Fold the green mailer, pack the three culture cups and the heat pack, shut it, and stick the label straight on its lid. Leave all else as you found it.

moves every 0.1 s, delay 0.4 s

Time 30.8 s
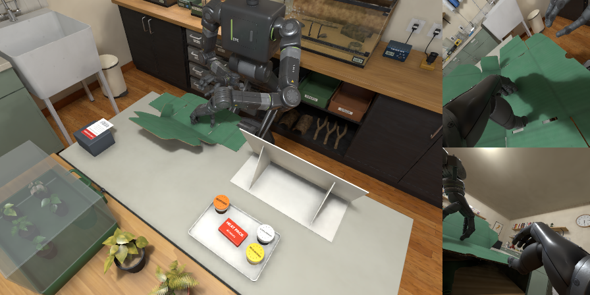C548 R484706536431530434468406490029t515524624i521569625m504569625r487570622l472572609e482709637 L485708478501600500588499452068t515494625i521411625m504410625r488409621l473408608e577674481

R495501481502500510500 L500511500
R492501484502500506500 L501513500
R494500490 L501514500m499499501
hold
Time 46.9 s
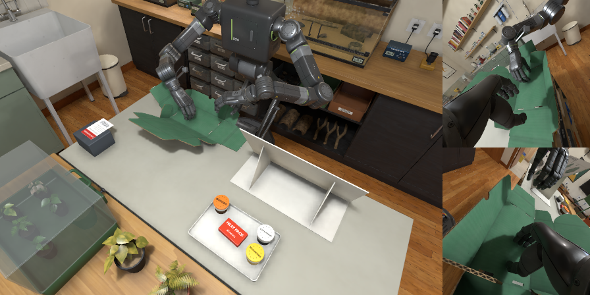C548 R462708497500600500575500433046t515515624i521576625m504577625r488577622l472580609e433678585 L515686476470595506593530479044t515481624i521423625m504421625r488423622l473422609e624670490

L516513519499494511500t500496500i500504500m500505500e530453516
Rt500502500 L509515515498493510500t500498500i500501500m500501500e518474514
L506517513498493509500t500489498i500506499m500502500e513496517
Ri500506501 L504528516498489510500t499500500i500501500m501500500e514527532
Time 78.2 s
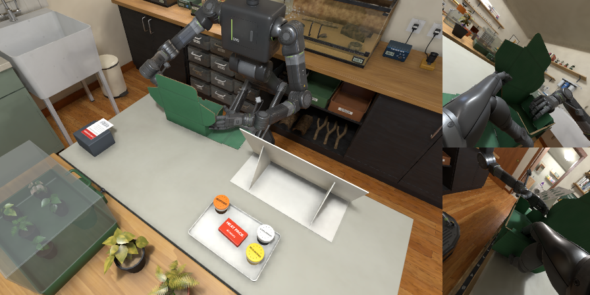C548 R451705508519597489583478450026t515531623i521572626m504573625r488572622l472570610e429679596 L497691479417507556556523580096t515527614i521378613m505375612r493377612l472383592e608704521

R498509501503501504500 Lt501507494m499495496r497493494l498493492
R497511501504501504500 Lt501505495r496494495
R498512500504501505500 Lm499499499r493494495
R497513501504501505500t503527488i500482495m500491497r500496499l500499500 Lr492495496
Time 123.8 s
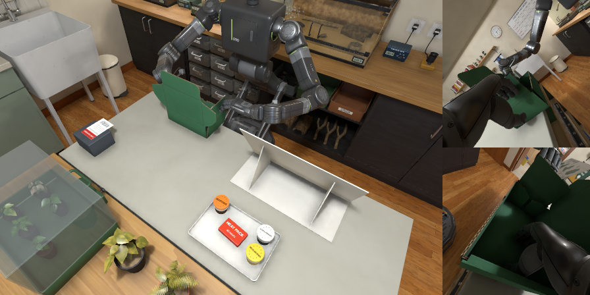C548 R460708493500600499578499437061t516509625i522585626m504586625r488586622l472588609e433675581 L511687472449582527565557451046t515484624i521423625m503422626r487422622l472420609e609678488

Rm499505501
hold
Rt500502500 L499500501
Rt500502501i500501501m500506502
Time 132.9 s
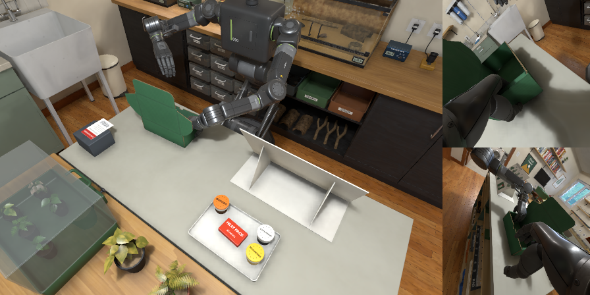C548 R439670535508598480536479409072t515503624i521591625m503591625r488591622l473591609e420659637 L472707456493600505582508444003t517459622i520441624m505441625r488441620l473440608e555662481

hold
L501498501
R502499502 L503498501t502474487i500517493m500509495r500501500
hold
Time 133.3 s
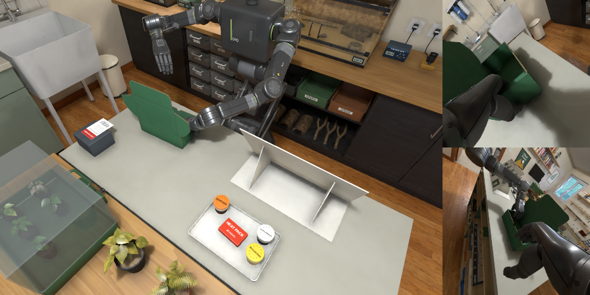C548 R438670536507598481534479408073t515502624i521591625m503591625r488592622l472593608e420659637 L471707456493600505582509444003t517459622i520441624m505441625r488441620l473440608e555662481

hold
hold
L501499499500504500500
L500499499500507500500
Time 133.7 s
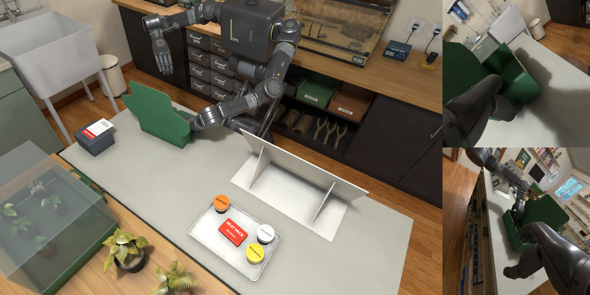C548 R438670537507598481534479408073t515502624i521591625m503591625r488592622l472593608e420659638 L471706456493600505582508444003t517459622i520441624m505441624r488441620l473441608e556662481

L500498499500507500500
L500498500500505500500
L501499500499503500500t501475488r500502500
L501500501t500478490i501515495m500507497r500501500
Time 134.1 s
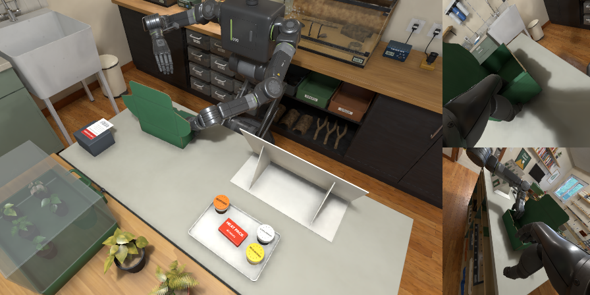C548 R439670537507598481534479408073t515502624i521591625m503591625r488592622l472593608e420659638 L471706456493600505580508441003t517459622i520441624m504442624r488441620l473441608e554661481

Lt499482492i501512495m500506497
L502500500500499500500t499488495i500509497m500504498
L502499500500498500500t499496499i499503499m500502500
L502498500500497500500t500501500i499500500m501500500
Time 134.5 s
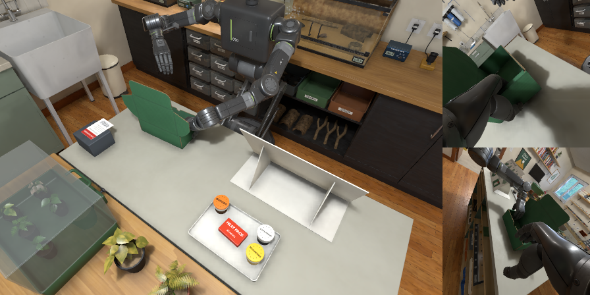C548 R439670537507598481534479408073t515502624i521591625m503591625r488592622l472593608e420659638 L471706456494600505577508437003t517459622i520440625m504442624r488443620l473441608e551659482

L501496500500497500500i499499500m500499500r500499500l500498500
L501493500500497500500t500499499i500500499m500500499l500499500
L501488501500497501500t500499499m500500499r500499500l500499500
L501481501500497501500t500502500i500497500m500497500r500497500l500497500
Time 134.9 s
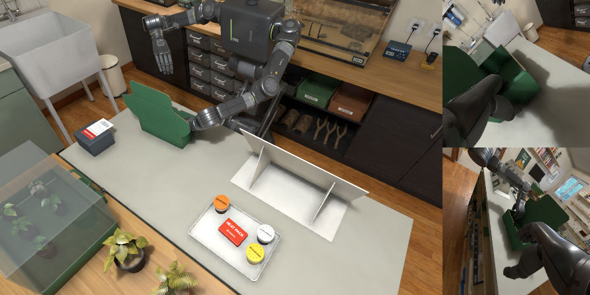C548 R439670537507598481534479408073t515502624i521591625m503591625r488592622l472593608e420659638 L471707456494600505578508438005t517461623i520439625m504441625r488442620l473441608e552660481

L501471503500497500500t499512501i500490501m500490501r500491501l500490500
L501461505500497500500t498510501i500494501m500494501r500495501l500494500
R502499501 L502457507500496500500t498512501i501491501m500492501r500491501l500491501e510487491
L503459507500495501500t499509501i501494500m500494500r500492500l500493501e513488491
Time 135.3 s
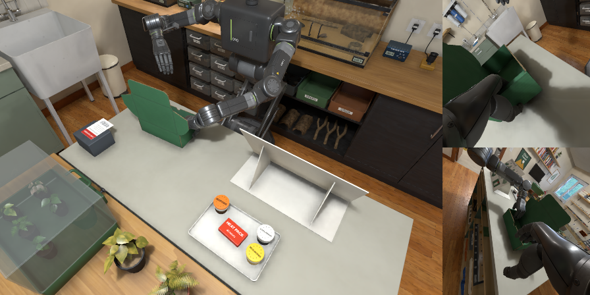C548 R438670537507598481534479408073t515502624i521591625m503591625r488592622l472593608e420659638 L471704456493600505580508441007t518462623i520438624m504440624r487441620l473439608e554660481

L507470508501493501500i501496500m500495500
L513482507501490501500t500503500i501501500m500499500r500498500l500498500
L523491505501486502500
L532493503500482503500t500499500i500502500l500501500
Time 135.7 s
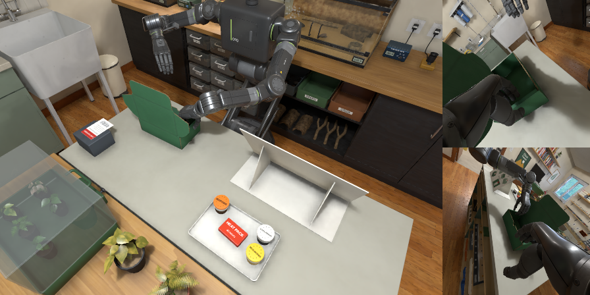C548 R439670537507598481534479408073t515502624i521591625m503591625r488592622l472593608e420658638 L471688458493600504584508446031t516475624i520428625m504430625r487430622l473428609e559656477

L544494502500478504500
L552494501501474505500t499500500r500501500
L558495499501472506500t500496500i500503500m500501500
L561496499501471506500t500499500i500502500m500502500r500501500
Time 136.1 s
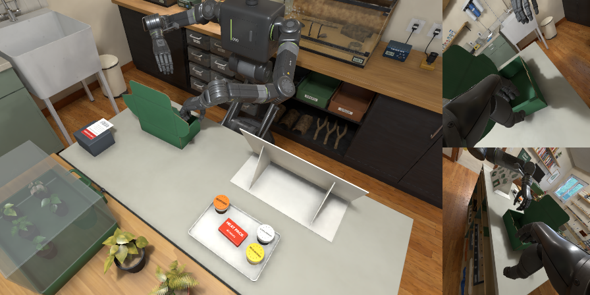C548 R439670537507598481534479408073t515502624i521591625m503591625r488592622l472593608e420658638 L478683460490599503592511461034t515478624i521428625m504428625r487428622l473426609e572660475

L562498499500470505500t500496500i500502500l500501500
L561498499501470505500t499500500r500501500
L561499499501470506500l499502500
L557499499501473505500t500501500
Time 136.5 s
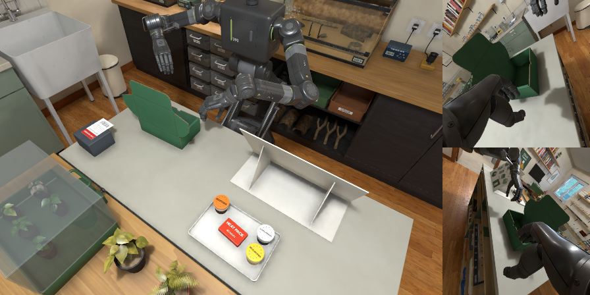C548 R439670537507598481534479408073t515502624i521591625m503591625r488592622l472593608e420658638 L499681459482598498598518497030t515475624i521430625m504429625r487429621l473426610e601664477

L538499500500482503500
L516499500
hold
hold
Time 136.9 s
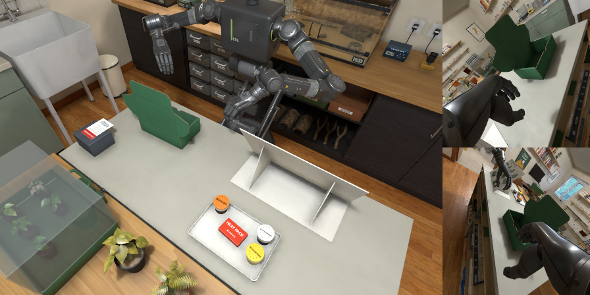C548 R439670537507598481534479408073t515502624i521591625m503591625r488592622l472593608e420659638 L523681458477597490590525535029t515475624i521431625m504430625r488430621l472428610e630659488

hold
hold
hold
hold
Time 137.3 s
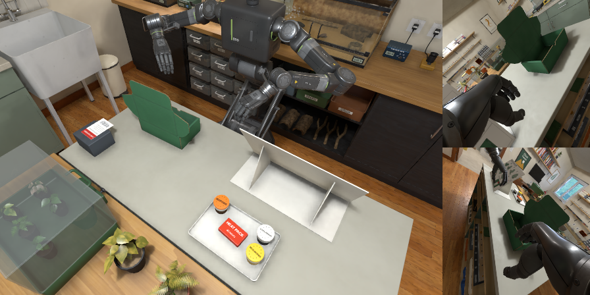C548 R439670537507598481534479408073t515502624i521591625m503591625r488592622l472593608e420659638 L527680458477597489588526541029t515475624i521431625m504430625r488430621l472428610e634656490

R500499500
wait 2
Rt500499500i500501500
Rt500496500i500505500m501503500r500493499l500499500 L500500500
Rt500491500i501508501m502508501r500474492l502481503
Rt500488499i502509500m502512500r501454470l506455491
Rt500490499i502509499m502512500r502457450l506449464 L500499500
Rr502476455l503469450
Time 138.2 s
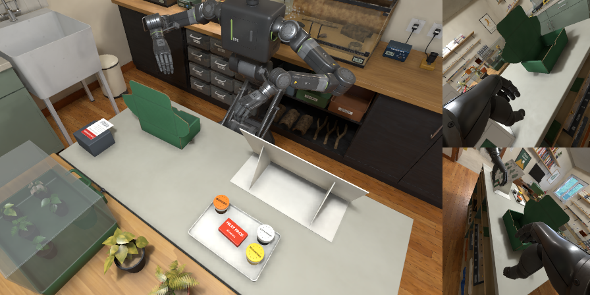C548 R439670537507598481534479408076t515501624i521593625m504591625r488590621l473592608e420659638 L527681458477597489588526541029t515475624i521431625m504430625r488430621l472428610e634656490

Ri501504499r501494475l499493464
Rt500499500l500503483
Rr500500498l500501496
Rl500501497
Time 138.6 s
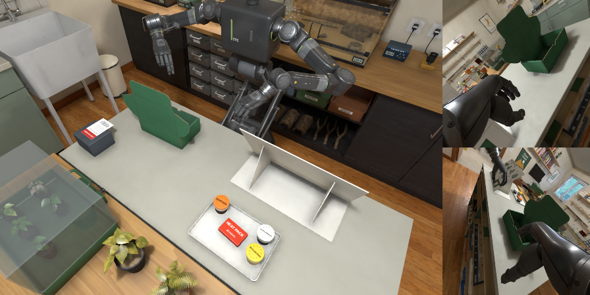C548 R439670537507598481534479408096t515489623i523604625m506605625r489540575l479536577e420659638 L527681458477597489588526541029t515475624i521431625m504430625r488430621l472428610e634656490

Rr500501499l501500498
hold
R500497501499500499500
R500495501498501498500e502503502
R499494502498501498500e503506502
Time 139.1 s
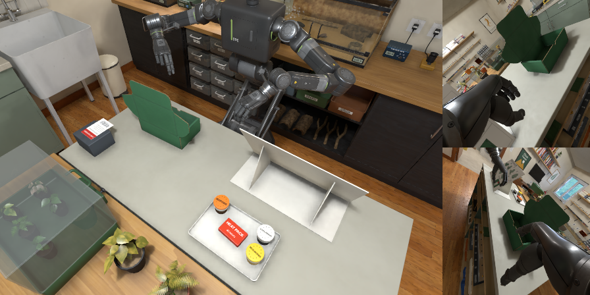C548 R439670537507598481534479408096t515488623i524606624m506606625r490540566l478539560e420659638 L527681458477597489588526541029t515475624i521431625m504430625r488430621l472428610e634656490

R499493502498501497500e503508501
R498492503497501497500e504509502
R497490504496502496500e505511503
R496489506496503495500e507512504
R495488507496503495500e507512504
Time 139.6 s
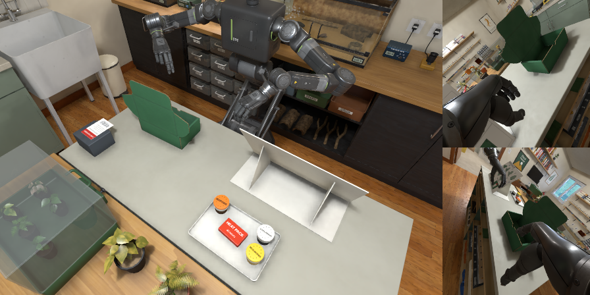C548 R439668537509597479533477409096t515488623i524606624m506606625r490540566l479539559e421660638 L527681458477597489588526541029t515475624i521431625m504430625r488430621l472428610e634656490

R493488509495503495500e509515505
R492488512495504494500e511517507
R490488515495505493500e513517508
R488488517495506493500e514516510
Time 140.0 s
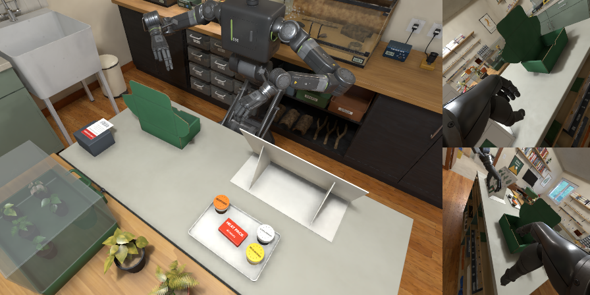C548 R438665538513596474530471409096t515488623i524606624m506606625r490540566l479539559e423663639 L527681458477597489588526541029t515475624i521431625m504430625r488430621l472428610e634657490

R485489521494507493500e516517512
R483490525494508494500
R482491529495508494500
R482492533495509494500e521514517
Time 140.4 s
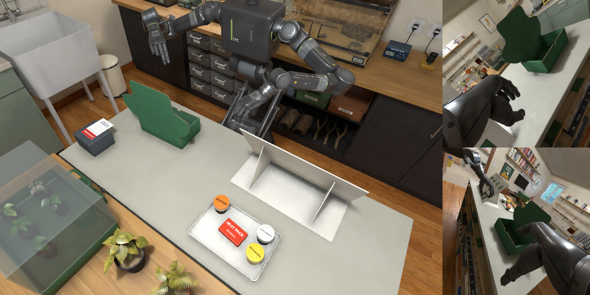C548 R435660543520592466521462410096t515488623i524606624m506606625r490540566l479539559e428671643 L527680458477597489588526541029t515475624i521431625m504430625r488430621l472428610e634656490

R481492537495510494500e523513520
R481494541496512495500e525511522
R482495544497512495500e526509523
R483496548498513496500e527507524
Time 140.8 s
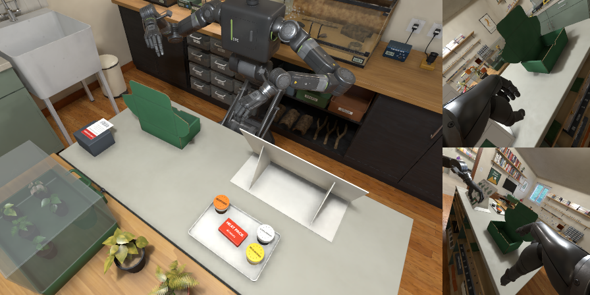C548 R428656553523587456507453412096t515488623i524606624m506606625r490540566l479539559e436678649 L527681458477597489588526541029t515475624i521431625m504430625r488430621l472428610e634656490

R485495551498513497500e528505525
R488495554499514498500e530503526
R491495556500514499500e531500526
R494496557501514499500e533497527
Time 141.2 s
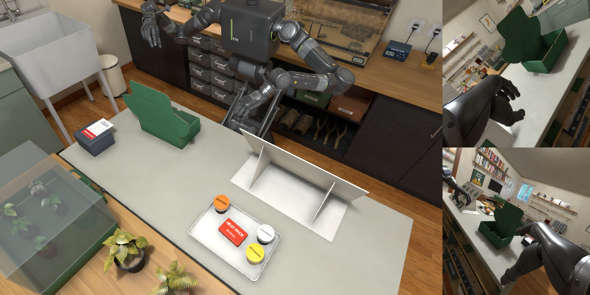C548 R421653569522582447490448415096t515488623i524606624m506606625r490540566l479539559e446682657 L527680458477597489588526541029t515475624i521431625m504430625r488430621l472428610e634656490

R498497558502514500500e536496526
R502501559504515501500e542495526
R508509563507516502500e551495526
R515518565510516502500e561495524
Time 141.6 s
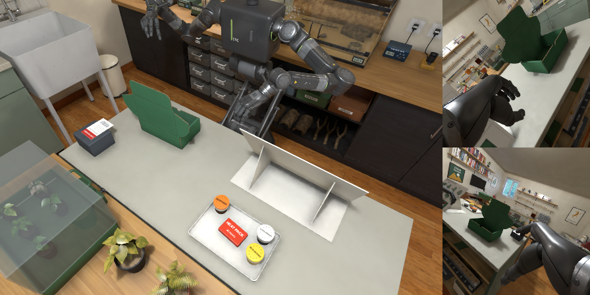C548 R416652590513581442473447420096t515488623i524606624m506606625r490540566l479539559e459683667 L527681458477597489588526541029t515475624i521431625m504430625r488430621l472428610e634657490

R521525563513515501500e566494520
R524526556514514501500e564493513
R526525549514512500500e560490509
R526522543514510500500e555488505
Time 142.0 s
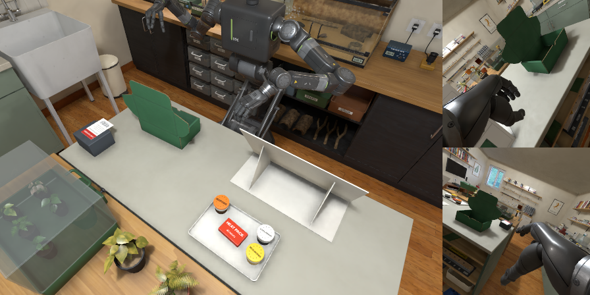C548 R417654615500584446457451424096t515488623i524606624m506606625r490540566l479539559e478681677 L527681458477597489588526541029t515475624i521431625m504430625r488430621l472428610e634657490

R527519538514508499500e551485503
R526515534513507499500e545485500
R525511530512506498500e539488498
R522508526510505498500e533488497
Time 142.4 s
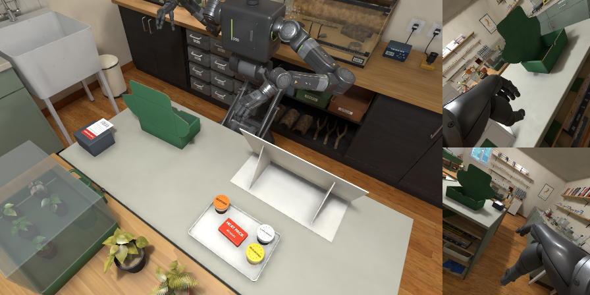C548 R427664637490592462444463426096t515488623i524606624m506606625r490540566l479539559e502678681 L527681458477597489588526541029t515475624i521431625m504430625r488430621l472428610e634657489

R519506521509504498500e528489497
R516504517508503499500e523489497
R512502513506503499500e518490498
R508501509504502499500e513494498
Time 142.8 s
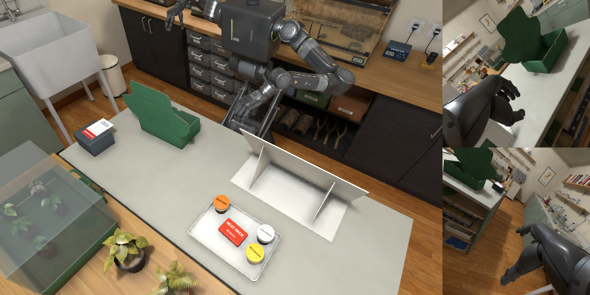C548 R436669650488597477437475426096t515488623i524606624m506606625r490540566l479539559e515674681 L527680458477597489588526541029t515475624i521431625m504430625r488430621l472428610e634657490

R505501504502501499500
R501500501
hold
hold
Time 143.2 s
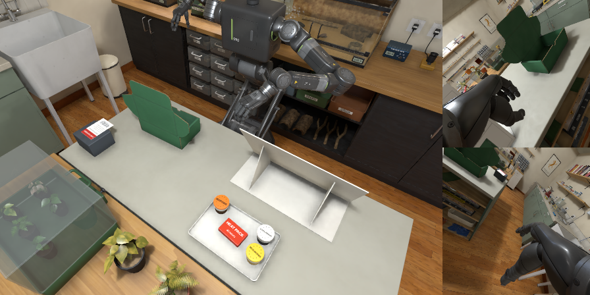C548 R443671658489599489433485428096t515488623i524606624m506606625r490540566l479539559e526669679 L527681458477597489588526541029t515475624i521431625m504430625r488430621l472428610e633657489

hold
hold
hold
R499500499
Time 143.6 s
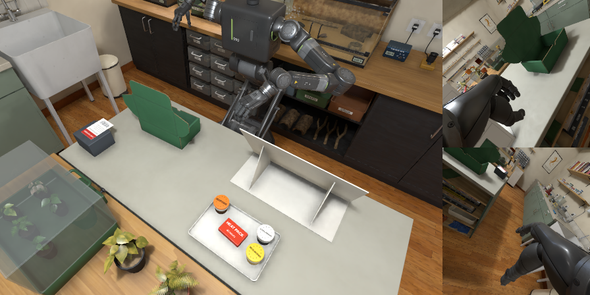C548 R444671659490599490432486428096t515488623i524606624m506606625r490540566l479539559e526669679 L527680458477597489588526541029t515475624i521431625m504430625r488430621l472428610e633657490

R498500498
hold
R498500498
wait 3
R499496500e503493502 L499495499
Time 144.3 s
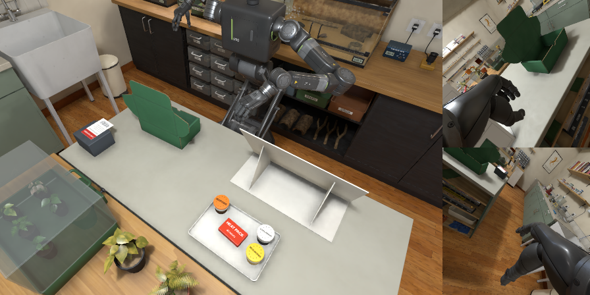C548 R444671658490599490432486428096t515488623i524606624m506606625r490540566l479539559e526669679 L527681458477597489588526541029t515475624i521431625m504430625r488430621l472428610e633657490

R499488500e506483504 L499487500e501491502
R499479500e507473507 L499477500e500484504
R500473500e506467508 L499472500e499480505
R499472499e505466508 L499472499e498479504
R499475499e505469507 L499477499e499480504
R498481498e505475504 L499484499e499484504
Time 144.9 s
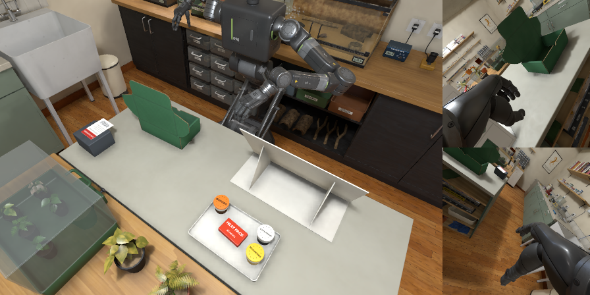C548 R444669659490599490432486428096t515488623i524606624m506606625r490540566l479539559e527664681 L527677458477597489588526541029t515475624i521431625m504430625r488430621l472428610e633654490

R499490499e504484502 L499493499e500493504
hold
hold
hold
